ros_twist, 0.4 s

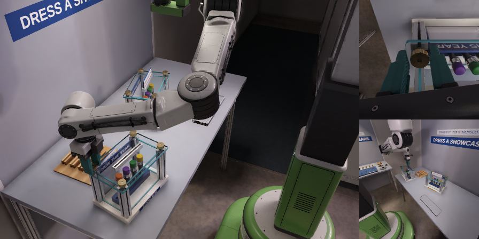R 569 450 185, 0 0 -100, 4 -100 0, 32. Base. Camera 37 965 906, 32 -72 -61, -91 -42 1

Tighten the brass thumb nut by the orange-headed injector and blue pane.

twist: {linear: {x: 0.000, y: 0.000, z: 0.000}, angular: {x: 0.00, y: 0.00, z: 0.02}}
gripper: {position: 0.000}
cmd_vel: {linear: {x: 0.000, y: 0.000}, angular: {z: 0.000}}
